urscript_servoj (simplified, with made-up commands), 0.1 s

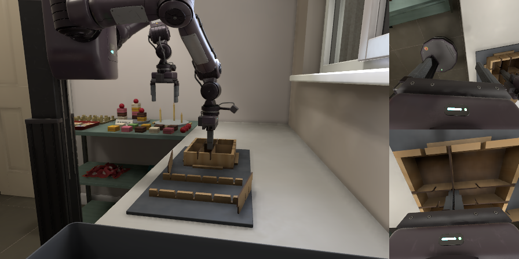R joints 96 17 -127 86 -54 8 -4, 494 -93 51, 0 0 -100, -28 -96 0, 2. L joints 132 38 -130 139 -59 13 -120, 321 152 210, -1 0 -100, 84 -54 0, 110. Torso joints 739. Base. Camera 345 -1030 301, 9 98 -19, 100 -9 0
right: servoj([1.6705, 0.2919, -2.2215, 1.5011, -0.9501, 0.1377, -0.0616])
right: rq_move(250)
left: servoj([2.2966, 0.6666, -2.2714, 2.4244, -1.0274, 0.2197, -2.0980])
left: rq_move(0)
set_torso([0.739])
set_base([0.000, 0.000, 0.0000])

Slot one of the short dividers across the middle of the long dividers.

right: servoj([1.6707, 0.2904, -2.2202, 1.5008, -0.9527, 0.1388, -0.0603])
right: rq_move(213)
left: servoj([2.2968, 0.6671, -2.2714, 2.4257, -1.0273, 0.2189, -2.0972])
set_base([0.000, 0.000, 0.0001])
